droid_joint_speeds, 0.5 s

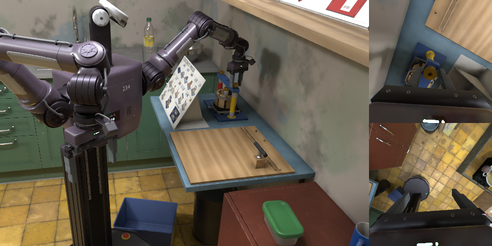R joints -6 143 24 108 -81 54 127, 406 -311 339, 0 0 -100, 0 -100 0, 110. L joints 161 44 93 70 36 60 -70, 156 772 206, 0 0 -100, -25 -97 0, 45. Torso joints 720. Base. Camera 1022 -732 842, -55 70 -46, 77 64 5

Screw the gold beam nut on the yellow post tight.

[-0.01, -0.01, 0.00, 0.01, 0.01, -0.01, 0.01, 0.00, 0.17, -0.02, 0.12, 0.08, -0.49, 0.04, 1.86, 0.59, 0.004, 0.000, 0.000, 0.000]
